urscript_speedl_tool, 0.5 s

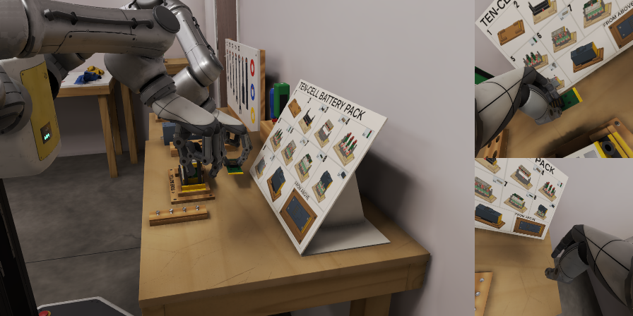R -73 276 654, 0 100 0, 95 0 -31, 14, tips 15 29 134, 16 72 135, 7 47 80, -11 44 71. L -23 382 962, 1 100 0, -98 1 -19, 19, tips 16 -35 133, 25 -70 135, 7 -71 134, -11 -45 61. Base. Camera 448, -1 36 93, 100 2 0

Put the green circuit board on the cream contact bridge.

speedl(in_tool([0.000, -0.001, 0.000, 0.00, 0.00, 0.00]), a=5) # right
rq_move(220) # right
set_thumb([0.000, 0.000, 0.000]) # right
set_index([0.000, 0.000, 0.000]) # right
set_middle([0.000, 0.000, 0.000]) # right
set_ring([0.000, 0.000, 0.000]) # right
speedl(in_tool([-0.018, 0.129, -0.109, -0.01, 0.00, -0.02]), a=5) # left
rq_move(245) # left
set_thumb([0.002, -0.001, -0.001]) # left
set_index([0.000, 0.000, 0.000]) # left
set_middle([0.000, 0.000, 0.000]) # left
set_ring([0.000, -0.002, -0.001]) # left
set_base([0.000, 0.000, 0.000])
